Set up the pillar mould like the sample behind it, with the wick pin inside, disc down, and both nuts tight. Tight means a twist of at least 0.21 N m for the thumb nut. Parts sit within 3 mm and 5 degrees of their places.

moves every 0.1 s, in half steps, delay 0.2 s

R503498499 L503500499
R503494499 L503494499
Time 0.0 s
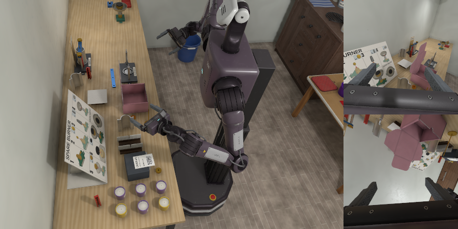C550 R506747587423521440563541434110e573659614 L484738451429521567568498573110e594764410

R503482497e500484500 L503482497e500484500
R502468496e499470502 L502470496e501468503
R503456499e500458500 L503458497e500458500
R503448499e502452496 L503448499e494458493
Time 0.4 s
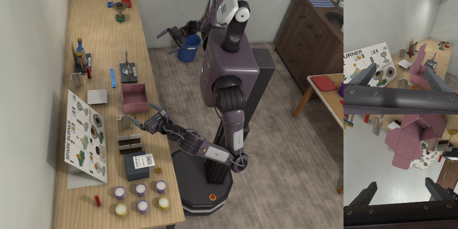C550 R506744587423521440563541434110e573657614 L484735451429522567568498573110e593763410

R503448497e502452496 L503448499e494458493
R502456496e500458500 L502458496e498460499
R501458498e500460500 L502458496e500460500
R503460499e499462502 L503458499e502460501
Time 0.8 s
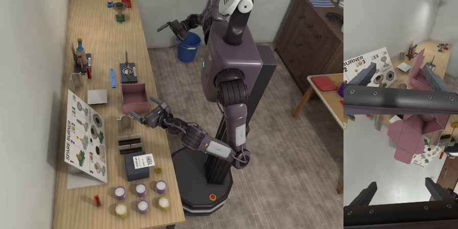C550 R506733587423521440563540434110e574647613 L484725451429522567568498573110e593754409

R503460499e499462502 L503460499e502460501
R503458499e500460500 L503460499e500460500
R503458497e500460500 L503458497e500460500
R503462497e499464502 L503462497e503460503
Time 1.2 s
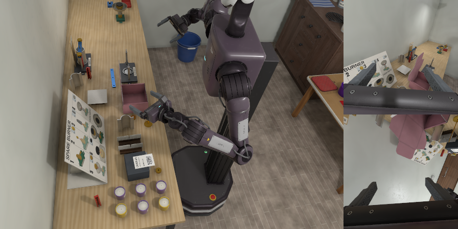C550 R506725587423521440563540434110e573638613 L484716451429522567568498573110e593745409

R503472497e497472507 L503474497e510462508
L503488499e506478507
hold
hold
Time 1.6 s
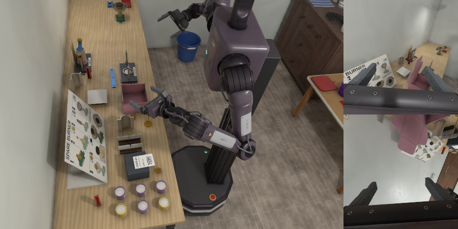C550 R506718587423521440563541434110e573630614 L484709451429522567568498573110e594736410

R501496498 L502498496
hold
hold
R503500497
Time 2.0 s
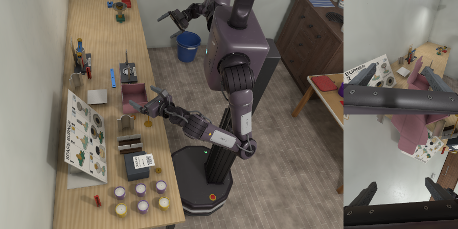C550 R506718587423521440563540434110e573630614 L484709451429522567568498573110e594735410

R499508497497504497500
R493520495490506492500e505518509
R487534488486508488500e509530515
R483548484483512484500e505540519
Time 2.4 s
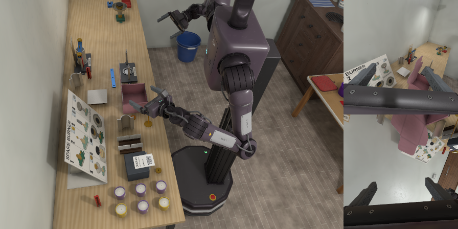C550 R505719587422522441562538432110e573631615 L484709451429522567568498573110e594735410

R481560477479514478500e502548522
R478572465476514475500e499558523
R475582451475512471500e493566523
R473588433473510465500e489572521
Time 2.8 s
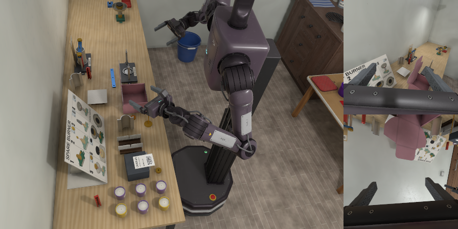C550 R501731583420524444560518422110e574639619 L484709451429522567568498573110e594735410

R474590416475506462500e480576518
R478592400477502460500e471580514
R482590385481498458500e459582509
R488582370486492455500
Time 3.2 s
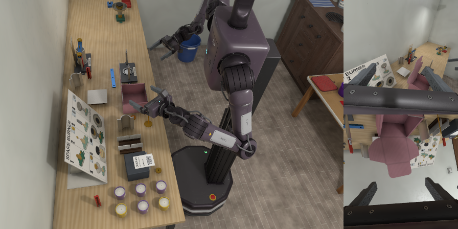C550 R494752567425534443555486418110e571656624 L484709451429522567568498573110e594735410

R499574364491488458500
R508564365501484461500e428568486
R513554372508478464500e418558478
R518544382515476469500e413546471
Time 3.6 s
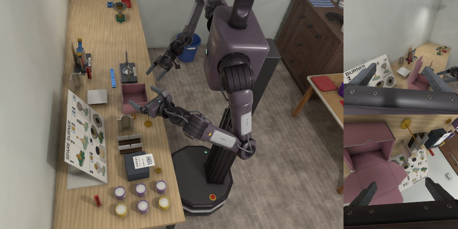C550 R492768542439547436552463423110e560675624 L484709451429522567568498573110e594735410

R526540398523474475500e411536464
R524530419528474483500e412524457
R520524439531474489500e413512454
R514518456532476496500e416502451
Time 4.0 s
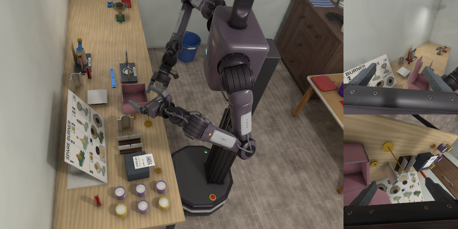C550 R496779516464566434556458428110e541686617 L484709450429522567568498573110e594735410

R507512473533478503500e425496450
R500508485534480507500e433492451
R491502494531484508500e441484454
R489500500527486509500e450482458
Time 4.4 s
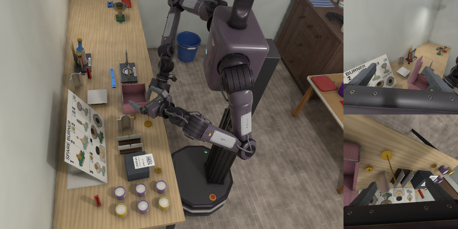C550 R498784505478583449569477431110e523687607 L484709450429522567568498573110e594735411

R488498504521488511500e461484463
R490496504518492509500e471488471
R492494503512494507500e479490476
R495496502507496505500
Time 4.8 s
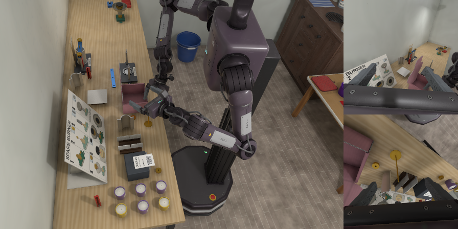C550 R495784505475590463577495436110e512683598 L484709450429522567568498573110e594735411

R499498502
hold
hold
hold
hold
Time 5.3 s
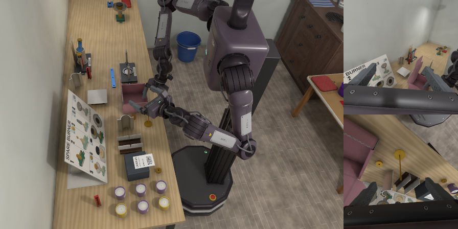C550 R494783505474591467578500438110e510682595 L484709450429522567568498573110e594735411

hold
R504498500
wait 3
R497514497500510500460
R493530491500520500460
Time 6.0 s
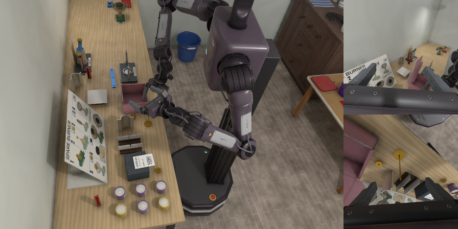C550 R494783505474591467578500438110e510682595 L484709450429522567568498573110e594735411

R489544485500524500460
R486550481500526500500
R487548484500518500460
R487538488500508500460
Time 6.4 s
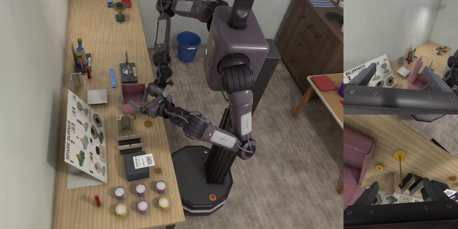C550 R492791503469591471568500427093e508687591 L484709450429522567568498573110e594735411

R491526494499502502460
R497516497499500502460
R500508500500500500460
R500500500500500500460
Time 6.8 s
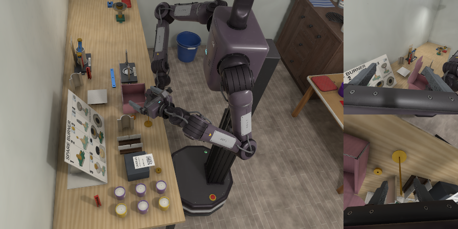C550 R489799500467591473563500423050e507693585 L484709450429522567568498573110e594735411

R500498500500500500471
hold
hold
hold
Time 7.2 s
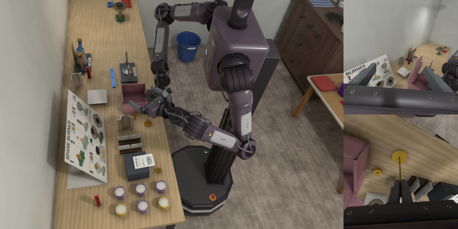C550 R489799500468591473563500423004e506694584 L484709450429522567568498573110e594735411

R502478501
R501454503
R498430514502504501500
R493412527504508500500e501454529
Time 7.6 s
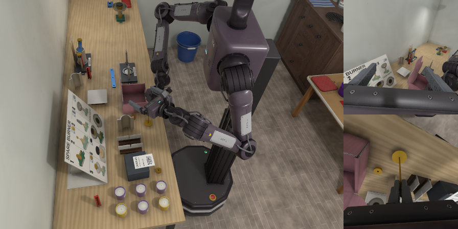C550 R489798500468591473563500423004e506693585 L484709450429522567568498573110e594735411

R489402537504510500500e504446528
R487400542504514500500e507446531
R483404547506514502500e509446530
R481410551506514500500
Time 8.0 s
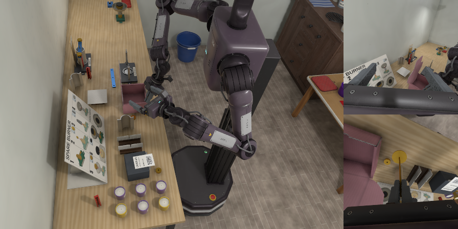C550 R487777506466591477559502419004e507684591 L484709450429521567568498573110e594735411

R480422559506514500500
R479436567506514500500
R475450576506514500500
R472462586506514500500
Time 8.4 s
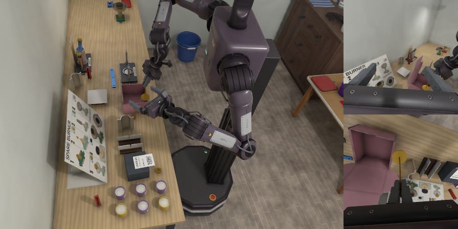C550 R482759518464592485550506413004e511673598 L484709450429521567568498573110e594735411

R469478593506514500500
R464488598508514501500
R465494602508514501500
R464498604508514501500
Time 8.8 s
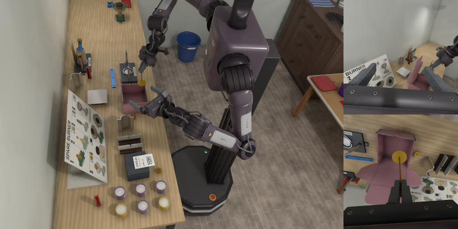C550 R475752537462592493540510409004e522668609 L484709450429521567568498573110e594735411

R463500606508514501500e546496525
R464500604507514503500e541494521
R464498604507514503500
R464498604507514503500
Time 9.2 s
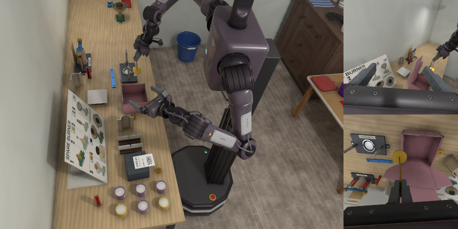C550 R466752560462592503530515406004e533668616 L484709451429522567568498573110e594735411

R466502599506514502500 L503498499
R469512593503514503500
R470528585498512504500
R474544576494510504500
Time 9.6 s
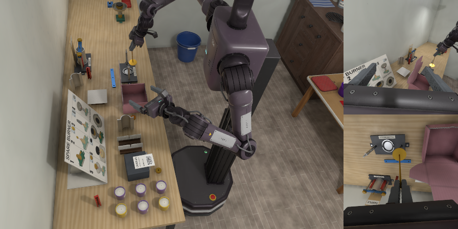C550 R459752580461591510521519404004e541668620 L484709451429522567568498573110e594735410

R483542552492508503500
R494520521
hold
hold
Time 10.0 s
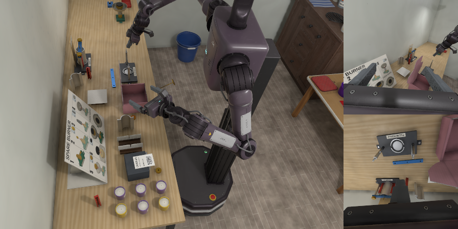C550 R453761597460591510512516402000e544670621 L484709451429522567568498573110e594735410

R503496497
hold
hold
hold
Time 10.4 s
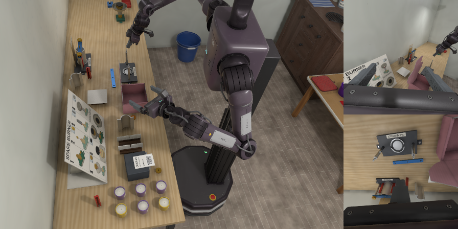C550 R453761597459591510512516402000e544670621 L484709451429522567568498573110e594735410

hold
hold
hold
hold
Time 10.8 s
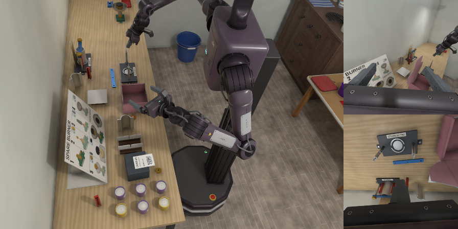C550 R452761597459591510512516402000e544670621 L484709451429522567568498573110e594735410

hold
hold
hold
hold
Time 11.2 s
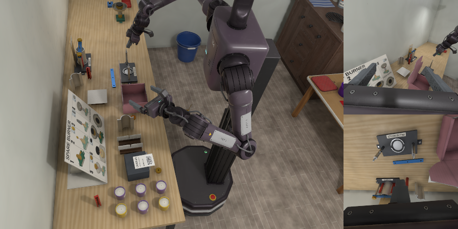C550 R453761597459591510512516402000e544670621 L484709451429522567568498573110e594735410

R527506507500510500500
R553516517501520498500
R579524528501528498500
R594526534500534500500
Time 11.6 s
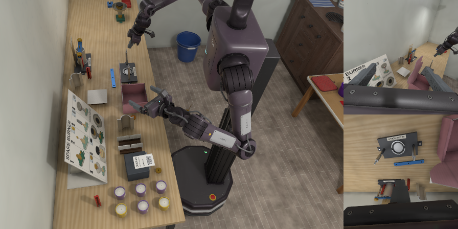C550 R454762598460591511509516402000e545670621 L484709451429522567568498573110e594735410

R600530534500536500500
R600530534497536501500
R599530534497536501500
R599530534497536501500
